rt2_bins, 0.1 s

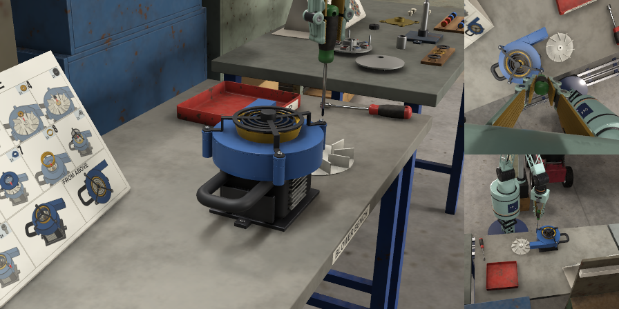R 619 -79 325, 0 0 -100, -86 -50 0, 30. Base. Camera 817 1106 603, -3 -92 -40, -100 3 0

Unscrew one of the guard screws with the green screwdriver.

0 128 128 128 128 128 97 255 128 128 128
